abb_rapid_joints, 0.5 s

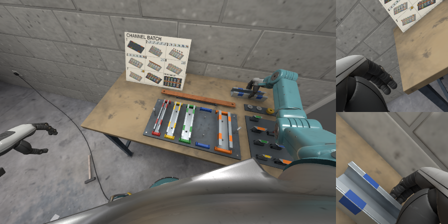R joints 31 42 18 57 32 -60 -7, 500 -655 28, 0 0 -100, 88 -47 0, 46, tips 15 15 124, 21 76 125, 4 76 125. L joints -20 56 28 130 60 -61 6, 401 380 136, 13 -3 -99, -96 26 -14, 50, tips 15 -14 125, 21 -79 126, 4 -79 125. Torso joints 308. Base. Head -15 55. Camera 138 -19 546, 55 -15 -82, -26 -97 0
T_ROB_R: MoveAbsJ [31.3,42.4,18.3,57.1,31.7,-60.4,-7.1], vmax, fine, tool0;
T_ROB_R: g_MoveTo 46.5;
T_ROB_R: Set_thumb [15.1,14.7,124.3];
T_ROB_R: Set_index [20.7,75.9,124.8];
T_ROB_R: Set_middle [4.0,76.5,124.9];
T_ROB_L: MoveAbsJ [-19.8,56.3,27.9,130.2,60.0,-61.3,5.9], vmax, fine, tool0;
T_ROB_L: g_MoveTo 49.9;
T_ROB_L: Set_thumb [15.4,-14.5,124.6];
T_ROB_L: Set_index [21.1,-79.4,125.7];
T_ROB_L: Set_middle [4.4,-79.4,125.4];
Set_torso [307.7];
Set_base [0.0,0.0,0.0];
Set_head [-15.0,55.0];

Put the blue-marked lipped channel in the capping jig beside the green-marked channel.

T_ROB_R: MoveAbsJ [30.4,43.4,18.9,61.8,32.1,-64.4,-5.5], vmax, fine, tool0;
T_ROB_R: g_MoveTo 31.5;
T_ROB_R: Set_thumb [16.4,38.2,119.5];
T_ROB_R: Set_index [20.2,60.1,121.9];
T_ROB_R: Set_middle [4.2,66.7,122.9];
T_ROB_L: MoveAbsJ [-20.1,56.2,28.2,130.1,60.2,-61.3,5.6], vmax, fine, tool0;
T_ROB_L: g_MoveTo 50.5;
T_ROB_L: Set_thumb [15.4,-14.4,124.7];
T_ROB_L: Set_index [20.6,-78.8,125.7];
T_ROB_L: Set_middle [4.3,-80.2,125.4];
Set_base [0.2,0.2,0.0];
